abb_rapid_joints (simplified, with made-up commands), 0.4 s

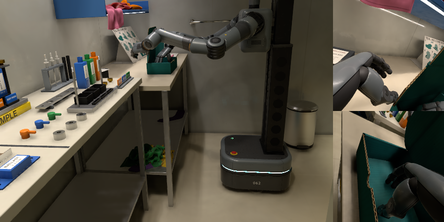R joints 46 33 -45 98 53 -67 10, 610 -7 818, -2 1 -100, 67 74 0, 55, tips 17 10 123, 27 82 125, 6 81 124, -16 83 121. L joints 45 53 -31 86 94 -41 33, 718 158 945, 3 -82 -57, -99 3 -10, 45, tips 16 -17 124, 26 -78 125, 6 -79 125, -15 -78 121. Torso joints 546. Base. Camera 263 1885 1187, 17 -93 -33, -98 -17 -5
T_ROB_R: MoveAbsJ [46.4,33.0,-44.7,97.7,53.0,-67.4,9.7], v10, fine, tool0;
T_ROB_R: g_MoveTo 54.6;
T_ROB_R: Set_thumb [16.9,10.1,123.5];
T_ROB_R: Set_index [26.7,81.8,124.6];
T_ROB_R: Set_middle [5.6,80.5,123.6];
T_ROB_R: Set_ring [-15.9,83.4,121.1];
T_ROB_L: MoveAbsJ [44.8,53.2,-30.8,85.7,94.3,-41.2,33.0], v10, fine, tool0;
T_ROB_L: g_MoveTo 44.9;
T_ROB_L: Set_thumb [16.1,-16.8,123.6];
T_ROB_L: Set_index [26.3,-77.8,125.2];
T_ROB_L: Set_middle [5.6,-78.6,125.0];
T_ROB_L: Set_ring [-15.4,-78.2,120.9];
Set_torso [546.0];
Set_base [0.0,0.0,0.0];

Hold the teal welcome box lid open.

T_ROB_R: MoveAbsJ [46.7,32.2,-45.8,95.3,53.4,-67.9,9.2], v30, fine, tool0;
T_ROB_R: g_MoveTo 61.3;
T_ROB_R: Set_thumb [16.7,10.3,123.5];
T_ROB_R: Set_index [26.7,85.8,125.6];
T_ROB_R: Set_middle [5.6,90.2,126.2];
T_ROB_R: Set_ring [-16.1,83.5,121.2];
T_ROB_L: MoveAbsJ [42.0,56.6,-31.4,95.5,89.2,-38.1,41.7], v100, fine, tool0;
T_ROB_L: g_MoveTo 47.3;
T_ROB_L: Set_thumb [17.2,-14.2,123.4];
T_ROB_L: Set_index [26.7,-77.6,125.2];
T_ROB_L: Set_middle [5.6,-79.3,124.8];
T_ROB_L: Set_ring [-15.5,-78.3,121.0];
Set_torso [545.1];
